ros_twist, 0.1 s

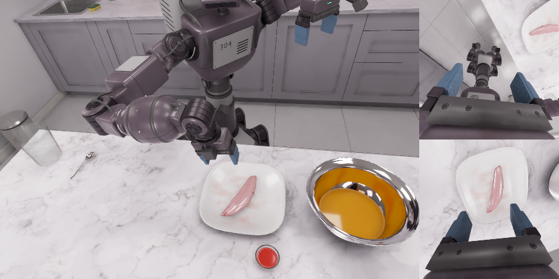R 581 -354 183, 6 26 -96, 74 64 22, 76. L 543 13 411, 0 0 -100, 0 -100 0, 94. Camera 1016 -612 753, -63 33 -70, 55 83 -10

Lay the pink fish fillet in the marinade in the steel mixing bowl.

right_twist: {linear: {x: 0.120, y: 0.062, z: -0.165}, angular: {x: -0.36, y: 0.19, z: -0.56}}
right_gripper: {position: 0.076}
left_twist: {linear: {x: 0.000, y: 0.000, z: 0.000}, angular: {x: 0.00, y: 0.00, z: 0.00}}
left_gripper: {position: 0.094}
